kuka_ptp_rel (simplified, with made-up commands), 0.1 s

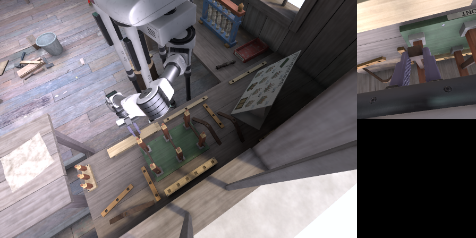R joints 53 108 120 124 102 94 16, 276 -398 110, 64 -12 -76, 19 98 1, 21. Torso joints 667. Base. Camera 713 -411 956, -35 26 -90, 68 73 -6

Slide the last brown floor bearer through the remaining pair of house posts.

PTP_REL {A1 -0.36, A2 0.16, A3 0.09, A4 0.26, A5 0.31, A6 -0.25, A7 0.29}
GRIP(0.0)
